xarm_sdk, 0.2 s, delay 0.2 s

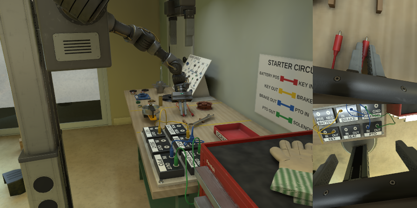R 344 -177 420, 0 0 -100, 0 -100 0, 110. L 546 276 16, -14 -58 -80, -97 23 0, 11. Base. Camera 54 -879 454, 27 92 -29, 96 -29 -3
right.set_servo_cartesian([343.6, -177.1, 420.4, -179.9, -0.1, 0.0])
right.set_gripper_position(850)
left.set_servo_cartesian([546.4, 276.1, 16.4, -179.8, -36.9, -103.7])
left.set_gripper_position(85)
base.move(0.0, 0.0, 0.0)

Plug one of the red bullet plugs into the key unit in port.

right.set_servo_cartesian([343.6, -177.3, 420.4, -179.9, -0.1, 0.0])
left.set_servo_cartesian([546.0, 275.4, 32.7, -180.1, -32.2, -103.5])
left.set_gripper_position(3)
